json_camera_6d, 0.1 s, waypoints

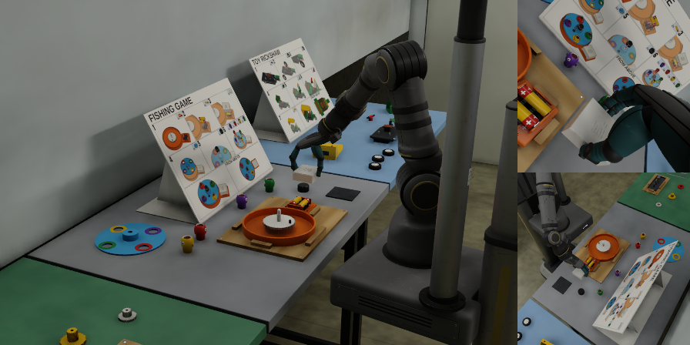R 127 -5 1871, 0 93 37, -89 -17 42, 49, tips 13 8 104, 20 70 105, 5 70 105. Base. Camera 761, 0 -93 -36
{"arm": {"position": [0.127, -0.005, 1.871], "rotation": [-0.447, 0.333, -0.830, -0.894, -0.165, 0.416], "gripper": 0.049, "thumb": [0.013, 0.008, 0.104], "index": [0.020, 0.070, 0.105], "middle": [0.005, 0.070, 0.105]}, "base": [0.000, 0.000, 0.000]}

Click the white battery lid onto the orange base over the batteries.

{"arm": {"position": [0.106, 0.043, 1.805], "rotation": [-0.450, 0.328, -0.830, -0.893, -0.160, 0.421], "gripper": 0.034, "thumb": [0.013, 0.036, 0.098], "index": [0.019, 0.055, 0.103], "middle": [0.005, 0.056, 0.102]}, "base": [0.000, 0.000, 0.000]}
